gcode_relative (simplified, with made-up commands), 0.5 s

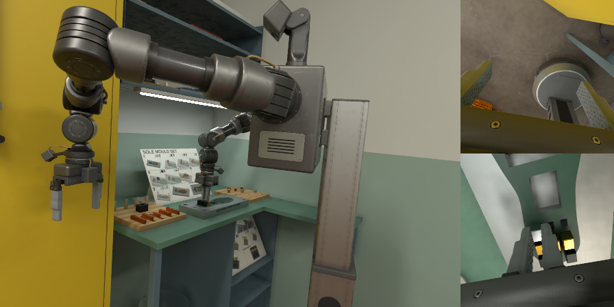R 474 -354 57, 0 0 -100, -96 28 0, 12. L 519 362 170, 0 0 -100, 0 -100 0, 110. Base. Camera -79 934 409, 32 -94 -9, -94 -33 8

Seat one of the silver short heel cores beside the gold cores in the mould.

T1 G91 G1 X0.0 Y0.0 Z-1.2 A0.1 B0.2 C0.0 S27.1
